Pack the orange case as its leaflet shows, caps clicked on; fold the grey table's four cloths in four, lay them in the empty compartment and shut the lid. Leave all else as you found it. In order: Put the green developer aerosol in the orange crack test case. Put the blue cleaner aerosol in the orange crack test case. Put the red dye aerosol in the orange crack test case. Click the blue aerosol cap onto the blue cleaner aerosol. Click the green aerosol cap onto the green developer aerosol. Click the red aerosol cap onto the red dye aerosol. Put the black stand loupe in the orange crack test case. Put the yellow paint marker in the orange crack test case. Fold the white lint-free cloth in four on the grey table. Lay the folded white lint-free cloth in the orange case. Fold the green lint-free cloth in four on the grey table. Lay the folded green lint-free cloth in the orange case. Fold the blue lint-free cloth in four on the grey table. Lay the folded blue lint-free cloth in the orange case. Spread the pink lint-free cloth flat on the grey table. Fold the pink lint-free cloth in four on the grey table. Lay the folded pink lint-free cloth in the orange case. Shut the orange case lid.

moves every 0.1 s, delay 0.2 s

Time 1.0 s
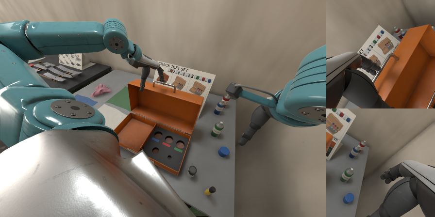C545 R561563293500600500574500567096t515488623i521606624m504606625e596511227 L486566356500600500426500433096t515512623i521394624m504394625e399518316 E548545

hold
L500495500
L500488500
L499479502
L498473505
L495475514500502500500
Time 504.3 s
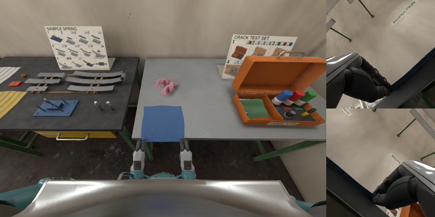C554 R523640298499534594500406534000t514543624i519551626m504547625e583607235 L472640298499534594500594466000t515459624i523452625m504453625e413605243 E500554

R501494502497501500500 L500494502497500500500
R501487504493501500500 L500487503493500500500
R501480506490500500500 L499480506490500500500
R500475507488500500500 L499475508488500500500
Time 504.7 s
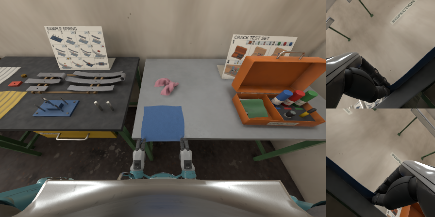C554 R524639299500537593500407537000t514543624i518552626m504547625e584606235 L472639298499537593501593463000t515459624i523452625m504453625e413605243 E500554

R500472511486500500500 L499473512486500500500
R501473515484500500500e517492507 L499473515485500500500
R501476518484500500500 L499476517484500500500
R501479519484500499500 L499479518484500500500t502480492
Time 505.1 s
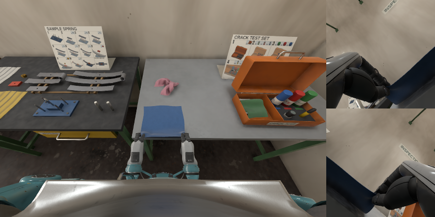C554 R524629302500554584500416554000t514543624i518552626m504547625e592603235 L472629302499554584501584446000t515459624i523452625m504453625e404601245 E500554

R501481521484500499500 L499482520484500500500e493490517
R501483522484500500500 L500484522484500500500
R500485524484500500500 L500486524484500501500
R500488525484500500500 L499488525484500501500
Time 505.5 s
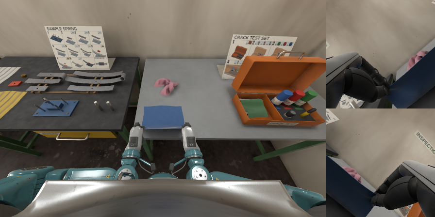C554 R524621310500572569500431572000t515542625i517551626m505546625e595601239 L472621309500572569501569428000t515458624i523452625m504453625e399597250 E500554

R500491526484500500500 L499491525484500500500
R501493526484500500500 L499494526484500500500
R500496527484500500500e491495532 L499496527483500500500
R500499528483500500500e490493533 L499499528483500500500e505488526
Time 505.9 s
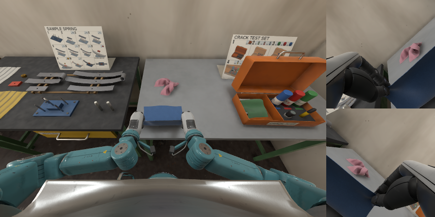C554 R524617319499586551500449586000t515542625i517551626m505546625e593600248 L472617319500586551501551414000t515458624i523452625m504453625e400594258 E500554

R500501528483500500500e489492531 L499502528484499500500e507488525
R501504527483500499500 L499504528484499500500
R501507527483500499500 L499507527483500500500
R501510528484501500500 L499510527483500500500
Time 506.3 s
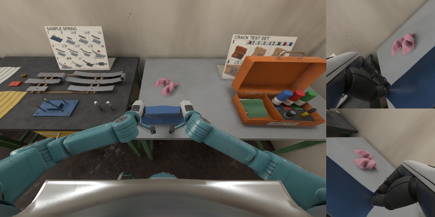C554 R523618330499596529499471596000t515542625i517551626m505546625e589598260 L472617329499596529501529404000t515458624i523452625m504453625e402589269 E500554

R501513527484501500500 L499513527483499500500
R501515525484500500500 L499515526484499500500
R501515524484500500500 L499516524485500500500
R500515522485500500500 L499516521486500500500
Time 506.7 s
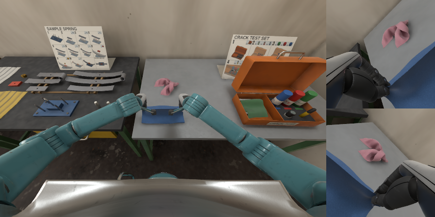C554 R523622340500600506499494600000t515542625i517551626m505546625e583595271 L472622339500600505501505400000t515458624i523451625m503453625e407586277 E500554

R500514518488500500500 L499515518488499499500
R501514516491500500500 L499515516490499500500
R501514515492501500500 L499515515491500500500
R501515514491501500500 L499514514492500500500
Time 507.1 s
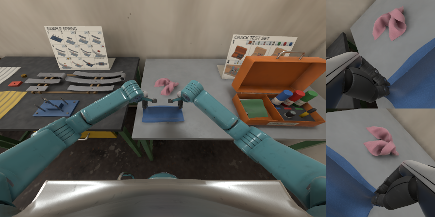C554 R523628347500599486499514599000t515542625i517551626m505546625e577591279 L472628347500599486501486401000t515458624i523451625m503453625e413584283 E500554

R500514513492500500500 L499514513492500500500
R500513512493500500500 L499513512493500500500
R501510509494500500500 L499511509494500500500
R501508506496500500500 L499508506496500500500
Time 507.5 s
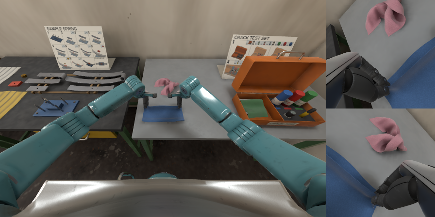C554 R523634353500597474499526597000t515542625i517551626m505546625e571588284 L472634352500597474500474403000t515458624i523451625m503453625e420582288 E500554

R501504504498500500500 L499504503
hold
L499501500
hold
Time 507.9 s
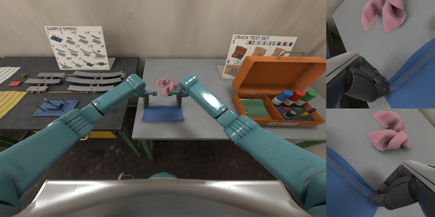C554 R523637355500595469499531595000t515542625i517551626m505545625e567586287 L472636354501595470500470405000t515457624i523451625m503453625e424580290 E500554

hold
Rt502518493i502486495m500497498 Lt502484493i497511495m501505497
Rt501506497i503496498m500506500 Lt501496497i498500499m501496499
Rt500492499i503509500m500512500 Lt500509500i499489500m501488499
Rt499487500i501513501m500518501 Lt500515501i500484501m501487500
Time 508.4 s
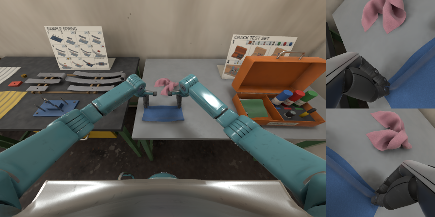C554 R523637355500595469499531595000t515542625i518551626m505545625e567586287 L472637354501595470500470405000t515457624i523451625m503453625e424580290 E500554

Rt499486500i501513498m500518501 Lt500516501i499485499m500484500
Rt500491500i501510499m500510501 Lt500509501i499492500m500491501
Rt500497500i501504499 Lt500503500i499498499
Li500501500
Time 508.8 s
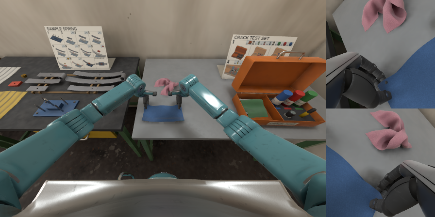C554 R524637355500595469499531595016t515531624i520562626m504562625e567586287 L471637354500595470500470405017t515469624i522436626m504439625e424581290 E500554

R499499500t500501500m500499500 L501499501t500499500
R499498501501500500500 L500498503
R500497503 L500496504501500500500m500501500
R500497504502500500500 L500494505503500500500
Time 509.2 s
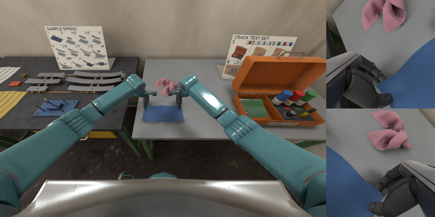C554 R523637355500595469499531595023t515528624i521566625m504566625e567586287 L472637355500595470500470405023t515472624i521434625m504434625e424580290 E500554

R500496505502500500500 L500491505504501500500t500504500i500496500m500496500
R500495504502500500500 L500489503505505500500m500496500e490496501
R500493503503500500500t500496500i500503500m500504500 L500486498506510500500
R500490501504500500500 L500483493507514499500
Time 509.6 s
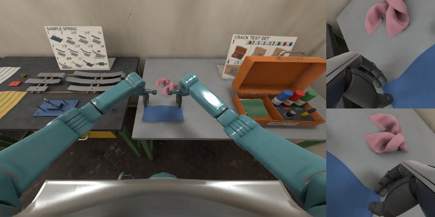C554 R523635356500596472499528596022t515528624i521566625m504565625e567585288 L471634357500596474499474404026t515474624i521433625m504433625e423580290 E500554

R500488498505500500500 L501485489506517499500
R500486494506500500500e512502495 L501490489505518499500
R500487490506501500500 L501496490503519499500
R499489487505501500500 L500501491501519499500
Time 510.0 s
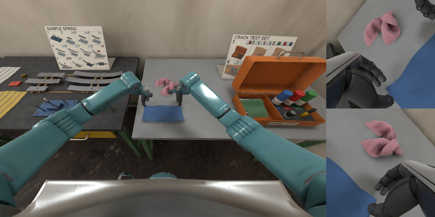C554 R523631357500598478499522598029t515525624i521569625m504569625e569586287 L472627354496599484478483404030t515476624i521431625m504431625e416579289 E500554

R497495484503502500500 L500504491500519500500
R495502484502503499500 L500504491500519500500
R495506484501503499500 L501504491500519500500
R495507484500503500500 L501504491500519499500
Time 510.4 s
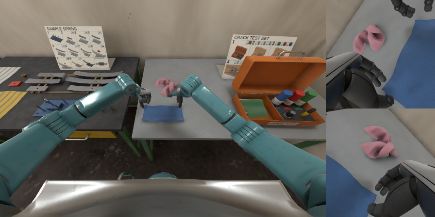C554 R522627351499599485502515599030t515524624i521569625m504569625e573588283 L472628350492599487452485413030t515476624i521431625m504431625e410578286 E500554

R496506484500503500500 L500504491500519499500
R495507484500503500500 L500505491499519500500
R495508485501503500500 L501505491500519500500
R496509486500503500500 L500504492500519500500
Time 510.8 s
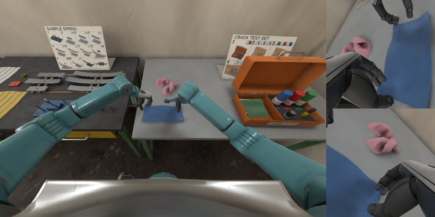C554 R521630344499599486506514599030t515524624i521569625m504569625e574592279 L472630346490599490430486430030t515476624i521431625m504431625e407578285 E500554

R497509490500502500500 L500505492500519500500
R498508495 L500505493500519500500
R499508498 L500507494500515499500
R500508499 L500510496500508500500
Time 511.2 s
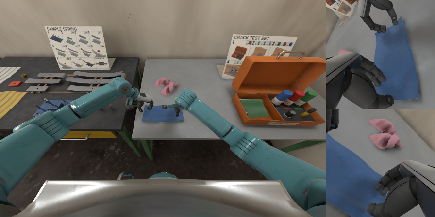C554 R519633339499599486510514599030t515524624i521569625m504569625e573595276 L472632343487599494413486452030t515476624i521431625m504431625e406577285 E500554

R500508499 L500512497
R500507500 L500511498
R500506500 L500509499
R500505500 L500508500
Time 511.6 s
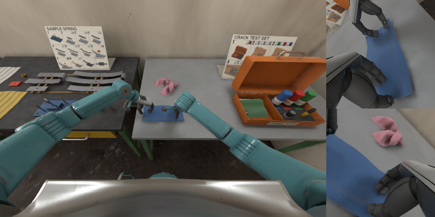C554 R519637339498599486510514599030t515524624i521569625m504569625e573596274 L472636341487599495409486462030t515476624i521431625m504431625e407578285 E500554

L500505501
R500501500
L500501500
hold
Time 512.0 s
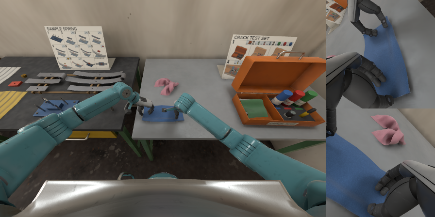C554 R519638339499599486509514599029t515524624i521569625m504569625e573596274 L472638341487599495409486462030t515476624i521431625m504431625e408579285 E500554

hold
R500501502500498500500 L500501498500498500500
R501501504500495500500i500501501m499501500 L500501495500496500500i500499501
R501501506500492500500 L501501492500493500500
R501501508500490500500 L502501490500490500500
R501501510500488500500m500501501 L502502489499488500500
R501501510499487500500i500503500 L503502488499487500500
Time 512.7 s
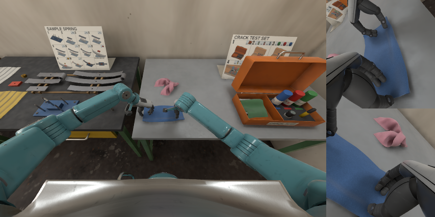C554 R519638340499599487503513599029t515524624i521568625m504569625e574595275 L472638340487599495411486457030t515476624i521431626m504431625e406580283 E500554

R500501510499486500500 L504502486500486500500i500498500
R499501511500486500500 L505502486500486500500e495505492
R499501510500486500500i500503501 L505502486500486500500
R499501510500486500500m501501500 L506502486499486501500
